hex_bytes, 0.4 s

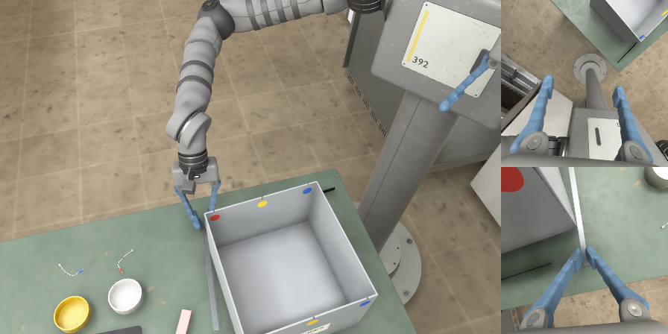R -106 870 491, 7 91 -40, -99 0 -17, 6. L 389 492 461, 0 100 0, -75 0 67, 124. Camera 894, 1 80 60, 100 -1 0

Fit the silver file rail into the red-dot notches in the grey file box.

78480283980674F800EF6800800800800800800000
